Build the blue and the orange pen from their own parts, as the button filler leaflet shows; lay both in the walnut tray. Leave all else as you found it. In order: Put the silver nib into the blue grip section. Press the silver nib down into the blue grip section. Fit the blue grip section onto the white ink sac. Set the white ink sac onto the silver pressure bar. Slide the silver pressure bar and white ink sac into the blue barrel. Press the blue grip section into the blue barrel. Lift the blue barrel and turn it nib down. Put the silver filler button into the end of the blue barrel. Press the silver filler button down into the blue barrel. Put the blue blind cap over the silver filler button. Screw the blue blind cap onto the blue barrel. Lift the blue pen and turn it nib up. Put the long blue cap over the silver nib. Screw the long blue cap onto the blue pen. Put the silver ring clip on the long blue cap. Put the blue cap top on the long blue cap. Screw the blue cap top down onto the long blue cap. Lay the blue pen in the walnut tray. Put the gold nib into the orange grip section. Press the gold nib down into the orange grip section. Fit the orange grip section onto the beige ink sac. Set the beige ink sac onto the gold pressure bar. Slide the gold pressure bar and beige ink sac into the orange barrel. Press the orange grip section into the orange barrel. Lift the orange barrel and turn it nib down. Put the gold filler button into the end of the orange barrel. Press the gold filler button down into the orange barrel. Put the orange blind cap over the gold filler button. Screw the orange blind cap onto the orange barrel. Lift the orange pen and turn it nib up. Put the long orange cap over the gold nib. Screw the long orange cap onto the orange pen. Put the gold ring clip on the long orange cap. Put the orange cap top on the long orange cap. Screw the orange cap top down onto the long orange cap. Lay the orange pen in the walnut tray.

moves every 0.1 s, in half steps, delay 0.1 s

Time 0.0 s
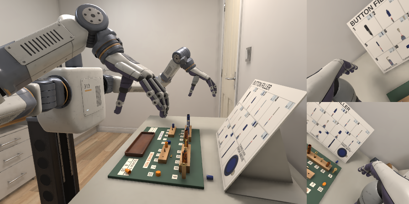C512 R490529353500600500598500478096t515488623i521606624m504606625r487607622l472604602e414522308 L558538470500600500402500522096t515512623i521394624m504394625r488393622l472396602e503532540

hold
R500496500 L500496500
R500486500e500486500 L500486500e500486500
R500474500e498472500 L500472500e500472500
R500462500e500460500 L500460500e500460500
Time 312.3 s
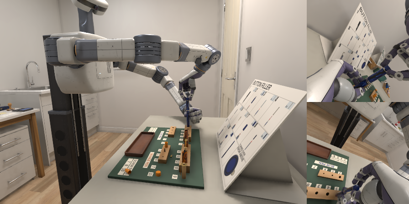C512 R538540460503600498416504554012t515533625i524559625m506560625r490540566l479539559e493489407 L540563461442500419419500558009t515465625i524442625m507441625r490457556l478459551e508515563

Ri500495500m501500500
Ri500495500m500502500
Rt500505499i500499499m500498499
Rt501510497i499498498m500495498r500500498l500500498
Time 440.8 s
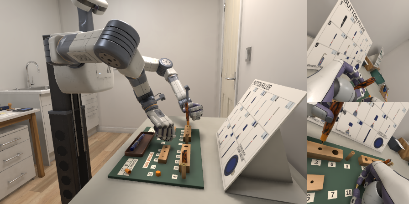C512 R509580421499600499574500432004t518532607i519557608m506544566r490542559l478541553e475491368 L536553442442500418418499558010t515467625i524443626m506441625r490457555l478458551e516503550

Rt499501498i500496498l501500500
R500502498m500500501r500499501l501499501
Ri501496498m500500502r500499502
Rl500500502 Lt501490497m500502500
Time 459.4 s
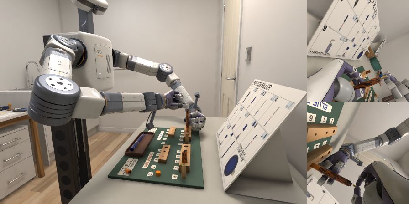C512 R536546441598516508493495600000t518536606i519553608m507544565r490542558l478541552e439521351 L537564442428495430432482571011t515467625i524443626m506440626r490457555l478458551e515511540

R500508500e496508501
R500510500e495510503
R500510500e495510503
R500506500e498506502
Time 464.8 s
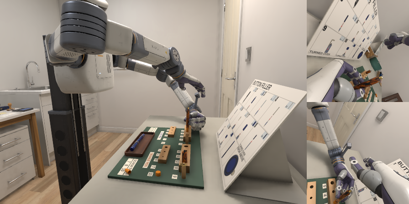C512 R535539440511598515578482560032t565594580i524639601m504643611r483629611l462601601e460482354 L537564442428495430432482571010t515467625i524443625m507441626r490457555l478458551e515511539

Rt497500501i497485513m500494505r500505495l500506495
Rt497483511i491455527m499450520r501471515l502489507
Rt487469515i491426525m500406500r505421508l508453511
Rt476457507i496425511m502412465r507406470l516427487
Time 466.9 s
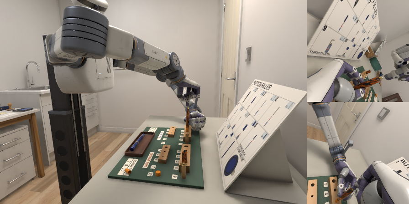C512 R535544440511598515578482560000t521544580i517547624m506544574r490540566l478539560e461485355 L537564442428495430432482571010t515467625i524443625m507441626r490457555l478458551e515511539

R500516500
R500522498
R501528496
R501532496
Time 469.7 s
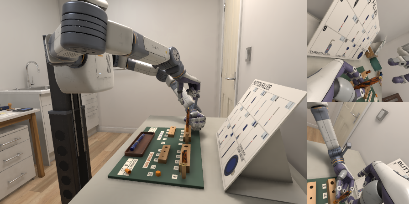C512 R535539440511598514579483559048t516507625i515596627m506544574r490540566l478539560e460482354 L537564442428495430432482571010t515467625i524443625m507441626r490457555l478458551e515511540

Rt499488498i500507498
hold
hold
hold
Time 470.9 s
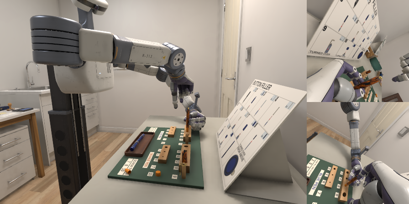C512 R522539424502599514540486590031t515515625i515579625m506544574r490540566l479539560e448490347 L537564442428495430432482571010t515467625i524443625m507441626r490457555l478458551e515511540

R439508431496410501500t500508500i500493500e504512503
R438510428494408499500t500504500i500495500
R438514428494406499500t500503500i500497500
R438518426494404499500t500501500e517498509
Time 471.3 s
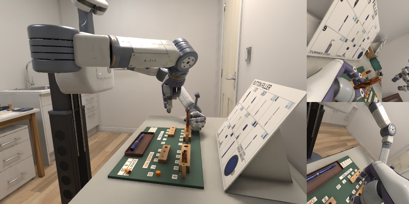C512 R509541409496599510478489597018t515523625i515569626m506543574r490540566l479539560e447493347 L537564442428495430432482571010t515467625i524443625m507441626r490457555l478458551e515511540

R440520429494406497500t500506499i500493499m500500499r500500499l500501499e513492506
R440522429495406495500t500502499i500497499m500500501r499500500l500501500e502490500
R438528428495406495500t500501500i500501500m500500501r500500501e496494497
R440532429495406495500m500500501r500500501e489496494
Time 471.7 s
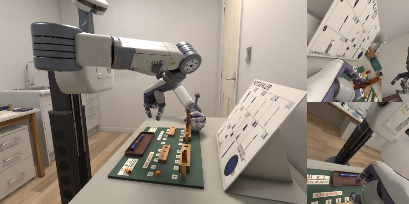C512 R494546393495600503417494555013t515527624i515565625m506543574r490540566l478539559e448492347 L537564442428495430432482571010t515467625i524443625m507441626r490457555l478458551e515511540

R441538431495406495500e481476489
R445544435497410495500e476464486
R448548440499416496500e473480488
R459550450498430498500e471498488
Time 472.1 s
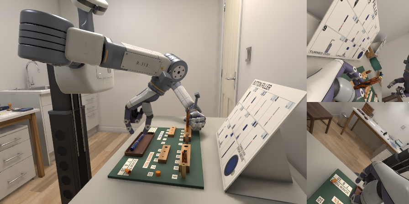C512 R483554379499600501400499494015t515526624i515567625m506543575r490540566l478540560e442488344 L537564442428495430432482571010t515467625i524443625m507441626r490457555l478458551e515511540

R466556459498444498500
R476560470498464498500
R483558479500480498500
R490550488
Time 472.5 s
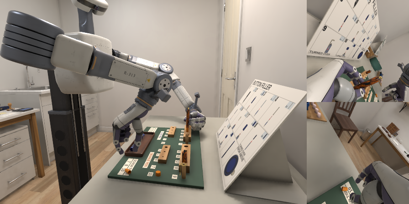C512 R477566372500600500406500466015t515526624i515567625m506543575r490540566l478540560e438491343 L537564442428495430432482571010t515467625i524443625m507441626r490457555l478458551e515511540

R495542493
R498528498498500500500
R500516500
R502506500
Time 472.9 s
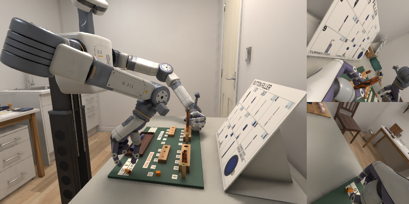C512 R476573372500600500406500465015t515526624i515567625m506543575r490540566l478540560e438493343 L537564442428495430432482571010t515467625i524443625m507441626r490457555l478458551e515511540

hold
R500500500
Lt500490497i499505499m499505498
hold
R500504500
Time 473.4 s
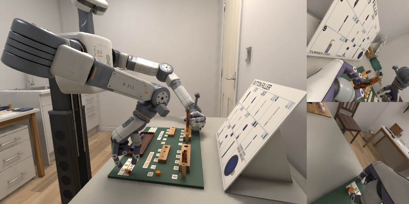C512 R476573372500600500406500465015t515526624i515567625m506543575r490540566l478540560e438493343 L537564442428495430432482571010t515467625i524443625m506441626r490457555l478458551e515511540

R500510502500498500500
R500514502
R500516502
R500516502
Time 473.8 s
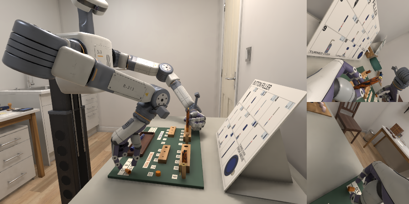C512 R476575372500600500407500464015t515526624i515567625m506543575r490540566l478540560e439494343 L537564442428495430432482571010t515467625i524443626m506441626r490457555l478458551e515511540

R500514500
R500512500
R500508500
R500504500
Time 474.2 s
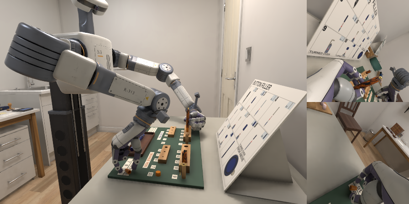C512 R476578372500600500407500464015t515526624i515567625m506543575r490540566l478540560e440496344 L537564442428495430432482571010t515467625i524443626m506441626r490457555l478458551e515511540

hold
hold
Rt500506500i500496500
hold
Ri500495500
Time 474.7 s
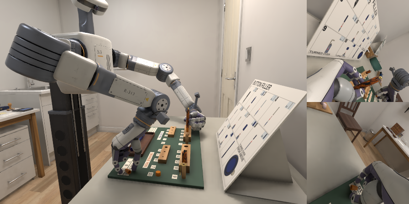C512 R476579372500600500407500464013t515527624i515567625m506543575r490540566l478540560e440496344 L537564442428495430432482571010t515467625i524443626m506441626r490457555l478458551e515511540

Rt500505500i500495500
Rt500504500i500495500
Rt500504500i500495500
Rt500505500
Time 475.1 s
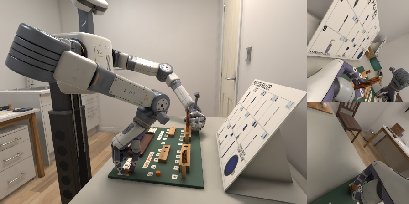C512 R476579372500600500407500464004t515534625i515561626m506543575r490540566l478540560e440496344 L537564442428495430432482571010t515467625i524443626m506441626r490457555l478458551e515511540

Rt500504499i501496499m500500499r500500499
Rt500507497i501493497m500500497r500500497l501500498
Rt501506497
Rt500509498i501491498m500500497r500500497l501500497
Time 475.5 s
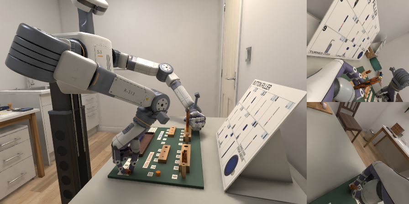C512 R476578372500600500407500464001t515535625i516559626m506543573r490540565l479540559e440496344 L537564442428495430432482571010t515467625i524443626m506441626r490457555l478458551e515511540

Ri501492498m500500497r500500497
Rt500508498m500500497r500500497l500500498
Rm500500497r500500497l500500498
hold
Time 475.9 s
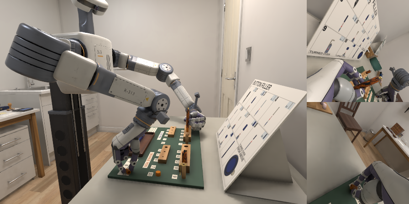C512 R476578372500600500407500464000t515536625i516558626m507544570r490540562l479540556e440496344 L537564442428495430432482571010t515467625i524443626m506441626r490457555l478458551e515511540

Rm500500497r500501498l500501498
R500498500
R500494500
R500484500t501508498m500501498r500501499l500501498
R502472502 Lt500491497m500504498
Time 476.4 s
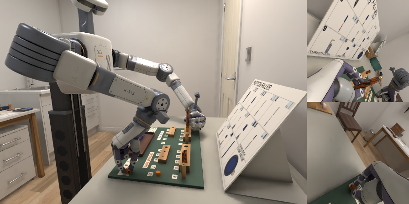C512 R476578372500600500407500464000t515536624i516558626m507544566r490541559l478541554e440495344 L537564442428495430432482571010t515467625i524443626m506441626r490457555l478458551e515511540

R507450507
R514430516r499501499e502474498
R526416532e525462508
R540412548e548450517
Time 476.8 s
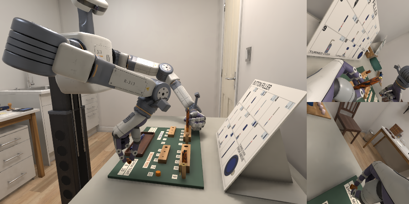C512 R478568374500600500407500464001t516536625i516558626m507545565r490542558l478541552e439492343 L537564442428495430432482571010t515467624i524443626m506441625r490457555l478458551e515511540

R550424562496502497500e564440530 Le500498498
R553438566493506491500e564448533
R545456563483512475500e552464532
R536470556473520460500e539474526
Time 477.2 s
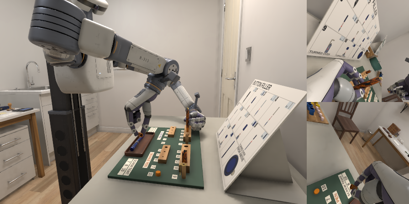C512 R487552385503600497406502466001t516536625i516558626m507545565r490542557l478542552e451481348 L537564442428495430432482571010t514467624i524443626m506440625r490457555l478458551e515511539

R526482546467528447500
R521490539466532439500
R517494537471534435500
R515496535477534432500
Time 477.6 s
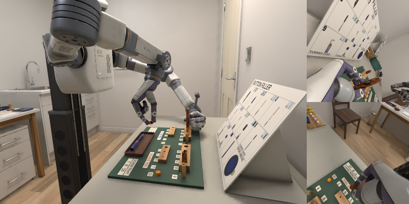C512 R495547395535589472407530479001t516536625i516558626m507545565r490542557l478542552e458477353 L537564442428495430432482571010t514467624i524443626m506440625r490457555l478458551e515511539

R517496533482534427500
R517498533489532426500e531502525
R519500533497530425500
R522500531505526424500 Li499506498
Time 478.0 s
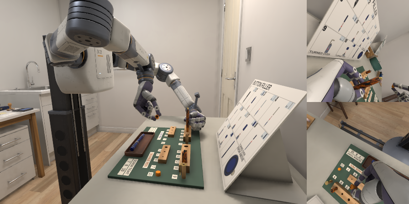C512 R500545401564557449430571493001t516536625i516558626m507545565r490542557l478542552e464477358 L537564442428495430432482571010t514467624i524443626m506440625r490457555l478458551e515511539

R522500531513524423500
R522500531519520424500
R524500532527514427500
R525498534535508428500
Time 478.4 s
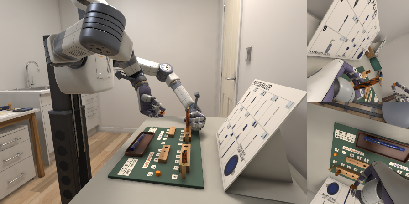C512 R505544407576522439478597508001t516536625i516558626m507545565r490542557l478542552e469482362 L537564442428495430432482571010t514467624i524444626m506441625r490457555l478458551e515511540

R527498534542502431500
R528498532548498434500e478552483
R528498532551492441500e466552471
R528498532556484446500e456544469
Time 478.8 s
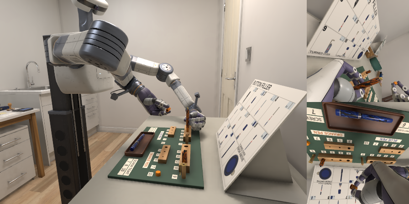C512 R511542415579501439527589536001t516536625i516558626m507545565r490542557l478542552e468492361 L537564442428495430432482571010t514467624i524444626m506441625r490457555l478458551e515511540

R530496533561478452500e443534459
R532496533562470461500e436524456
R532496531563464469500e430514455
R532496531564458477500e427508457
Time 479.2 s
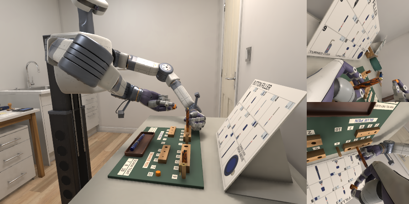C512 R517541422586496450544552573001t516536625i516558626m507545565r490542557l478542552e458500354 L537564442428495430432482571010t514467624i524444626m506441625r490457555l478458551e515511540

R534496531562452489500e433498462
R536496533559448498500
R537498536548450507500
R539504536537456511500
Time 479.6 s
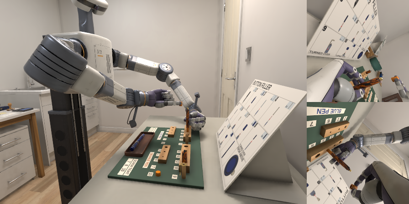C512 R524540431598504480519508598001t516536625i516558626m507545565r490542557l478542552e445501347 L537564442428495430432482571010t514467624i524444626m506441625r490457555l478458551e515511539

R538510530525468512500
R531516525517478509500 Lt502490498
R518514515509488505500
R507510507
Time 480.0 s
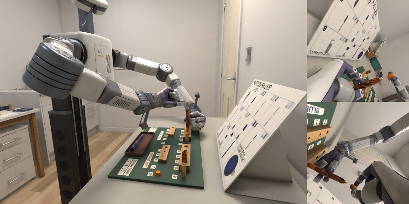C512 R531542439599512506495488599001t516536625i516558626m507545565r490542557l478542552e445505348 L537564442428495430432482571010t514467624i524444626m506441625r490457555l478458551e515511539

hold
hold
hold
hold
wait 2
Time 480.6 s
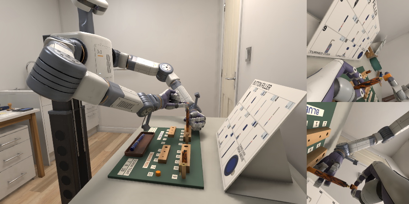C512 R532544440599513509493486599001t516536625i516558626m507545565r490542557l478542552e445506348 L537564442428495430432482571010t515467625i524444626m506441625r490457555l478458551e515511539

hold
R502500498503500494500e502502500
R503500496505500491500
R502502498508500489500
R500502498507500491500
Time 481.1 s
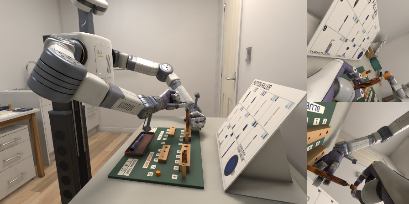C512 R533543440599509509493484598001t516536625i516558626m507545565r490542557l478542552e446507348 L537564442428495430432482571010t515467625i524444626m506441625r490457555l478458551e515511540

Rt499508498
R500502500
R500500500500500498500
R500500500
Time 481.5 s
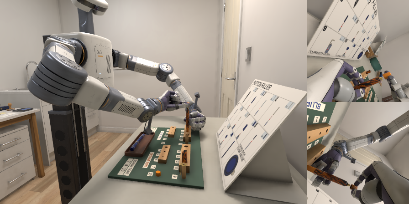C512 R533544440599505509492482598001t515536625i516558626m507545565r490542557l478542552e445509349 L537564442428495430432482571010t515467625i524444626m506441625r490457555l478458551e515511540

hold
hold
R500502502 Lt501490497m500503499
R500504502
R500506502
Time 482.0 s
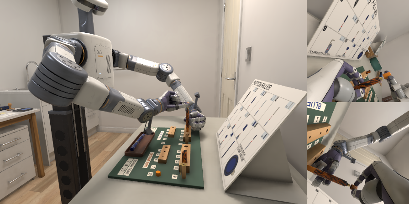C512 R533544440599504509492482598001t515536625i516558626m507545565r490542557l478542552e445509349 L537564442428495430432482571010t515467625i524444626m506440625r490457555l478458551e515511540

R500508502
R500510502
R500512502
R500512500
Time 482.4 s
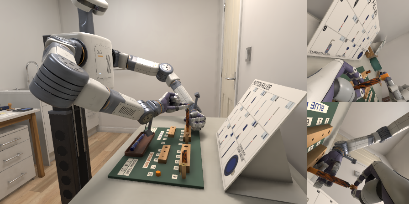C512 R533546440599504509492482598001t515536625i516558626m507545565r490542557l478542552e446510350 L537564442428495430432482571010t515467625i524444626m506440626r490457555l478458551e515511540

R500510500t501508497
hold
hold
hold
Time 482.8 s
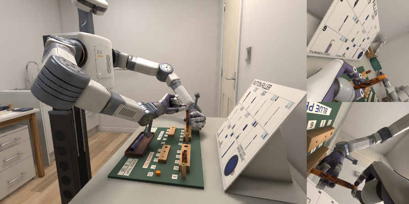C512 R533547440599504509492482598000t515536624i516558625m507545565r490542557l478542552e446511350 L537564442428495430432482571010t515467625i524444626m506440626r490457555l478458551e515511540

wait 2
Rt501504499i501496499
Rt500500501i500499500
Rt500498500i500502500
Rt500496500i499504500
Rt500491499i499509499m500500502r500500502l500500502
Ri499508500m500499505l501498503
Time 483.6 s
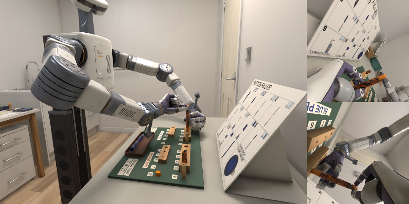C512 R533547440599505509492482598004t515534625i516560626m507545565r490542557l478542552e446511350 L537564442428495430432482571010t515467625i524444626m506440626r490457555l478458551e515511540

Rt500495500m500500504r500498506l500499502
Rm500499506l501498503
Rm499499505r500499505l501498503
Ri500499500r500500502l501499503
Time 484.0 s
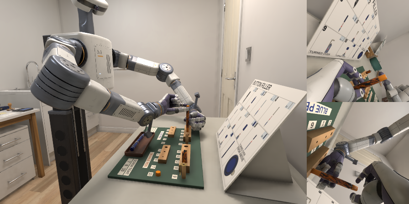C512 R533547440599505509492482598015t515526625i515568626m507544571r490540563l478539555e446511350 L537564442428495430432482571010t515467625i524444626m506440626r490457555l478458551e515511540

Rm500500502r500500502
Rl500500502
R500492500
R500480500
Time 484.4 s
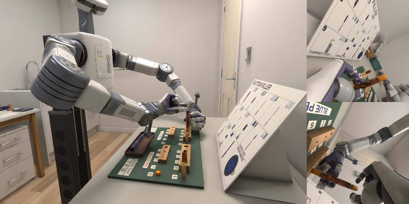C512 R533547440599505509492482598014t515526625i515567626m507543574r490540566l479539558e446511350 L537564442428495430432482571010t515467625i524444626m506440626r490457555l478458551e515511540

R500470500
R500462500
R500462500
R500470500
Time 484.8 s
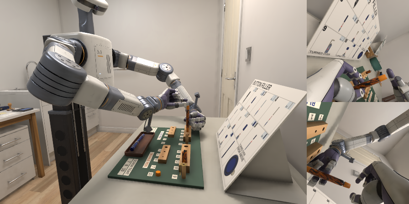C512 R533539440599505509492482598014t515526625i515567626m507543574r490540566l479538559e445508348 L537564442428495430432482571010t515467625i524444626m506440626r490457555l478458551e515511540

R500482500
R500492500
hold
hold
